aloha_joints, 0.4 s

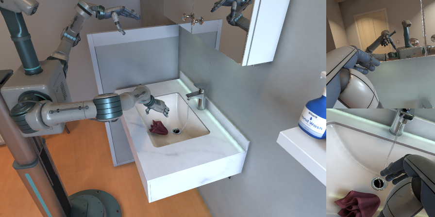R joints 100 14 63 89 53 47 -93, 567 121 852, -11 37 -92, 99 5 -9, 89, tips 15 -5 122, 21 99 120, 4 100 123, -13 100 119, -28 98 100. L joints 156 79 77 129 -80 -94 114, 467 240 1316, 66 -26 -70, -72 -49 -50, 93, tips 15 10 122, 21 -103 119, 4 -105 123, -13 -106 119, -28 -102 98. Torso joints 778. Camera 449 -924 1618, 12 81 -58, 99 -16 -1
[2.729, 1.387, 1.341, 2.254, -1.396, -1.641, 1.988, 1.00, 0.015, 0.010, 0.122, 0.021, -0.103, 0.119, 0.004, -0.105, 0.123, -0.013, -0.106, 0.119, -0.028, -0.102, 0.098, 1.747, 0.237, 1.094, 1.560, 0.923, 0.828, -1.630, 0.96, 0.015, -0.005, 0.122, 0.021, 0.099, 0.120, 0.004, 0.100, 0.123, -0.013, 0.100, 0.119, -0.028, 0.098, 0.100, 0.778]

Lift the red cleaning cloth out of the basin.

[2.730, 1.387, 1.341, 2.254, -1.396, -1.640, 1.988, 1.00, 0.015, 0.010, 0.122, 0.021, -0.103, 0.119, 0.004, -0.105, 0.123, -0.013, -0.106, 0.119, -0.028, -0.102, 0.098, 1.672, 0.138, 1.074, 1.398, 0.976, 0.768, -1.737, 0.96, 0.015, -0.005, 0.122, 0.021, 0.099, 0.121, 0.004, 0.100, 0.123, -0.013, 0.100, 0.119, -0.028, 0.098, 0.100, 0.779]
